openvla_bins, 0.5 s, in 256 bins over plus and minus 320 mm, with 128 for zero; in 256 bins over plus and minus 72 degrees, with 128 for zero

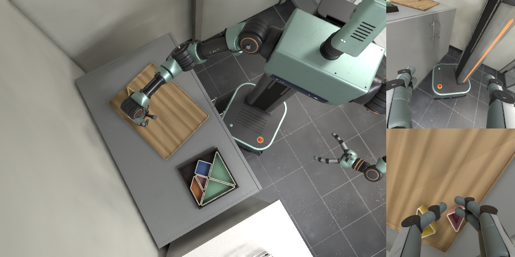R -237 -57 1331, 7 12 99, -24 97 -9, 14, tips 0 -16 145, 12 15 147, -12 16 146. L 673 94 1349, -64 -47 62, 59 -81 0, 126, tips 0 75 145, 12 -74 147, -12 -74 147. Base. Camera 1393, 0 -17 -99

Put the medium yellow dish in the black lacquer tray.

106 99 137 128 117 91 30 128 128 128 128 128 128 128 128 128 128 128 128 128 128 128 255 128 128 128 128 128 128 128 128 128 128 128 128
